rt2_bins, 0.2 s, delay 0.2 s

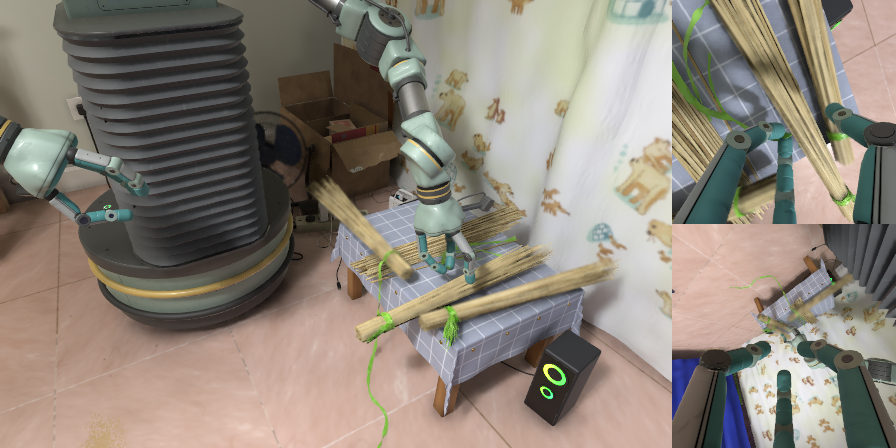R 449 -120 529, 13 76 -64, -40 63 67, 36, tips 0 -26 147, 22 13 147, -22 13 147. L 592 387 298, 24 15 -96, 97 3 24, 36, tips 0 60 147, 8 -3 146, -9 -3 147. Camera 1063 -102 834, -74 38 -56, 47 88 -2

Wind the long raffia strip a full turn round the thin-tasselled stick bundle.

0 128 128 128 128 128 128 190 128 128 128 128 128 128 128 128 128 127 128 121 128 128 128 218 128 128 128 128 128 128 128 128 128
